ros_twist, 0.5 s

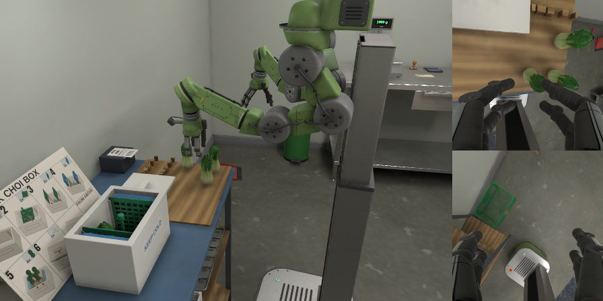R 361 -486 187, 10 -11 -99, -77 -64 -1, 126, tips 18 -74 147, 18 74 147, -18 74 147, -18 -74 147. L 450 101 191, 4 -29 -96, 12 -95 29, 37, tips 19 26 147, 18 -27 147, -18 -26 147, -18 27 147. Base. Camera -26 1199 759, 28 -86 -44, -95 -31 -1

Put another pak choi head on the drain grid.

right_twist: {linear: {x: 0.000, y: 0.000, z: 0.000}, angular: {x: 0.00, y: 0.00, z: 0.00}}
right_gripper: {position: 0.126}
right_thumb: {thumb_x: 0.000, thumb_y: 0.000, thumb_z: 0.000}
right_index: {index_x: 0.000, index_y: 0.000, index_z: 0.000}
right_middle: {middle_x: 0.000, middle_y: 0.000, middle_z: 0.000}
right_ring: {ring_x: 0.000, ring_y: 0.000, ring_z: 0.000}
left_twist: {linear: {x: -0.022, y: -0.096, z: -0.036}, angular: {x: -0.14, y: -0.02, z: 0.00}}
left_gripper: {position: 0.037}
left_thumb: {thumb_x: 0.000, thumb_y: 0.000, thumb_z: 0.000}
left_index: {index_x: 0.000, index_y: 0.000, index_z: 0.000}
left_middle: {middle_x: 0.000, middle_y: 0.000, middle_z: 0.000}
left_ring: {ring_x: 0.000, ring_y: 0.000, ring_z: 0.000}
cmd_vel: {linear: {x: 0.000, y: 0.000}, angular: {z: 0.000}}
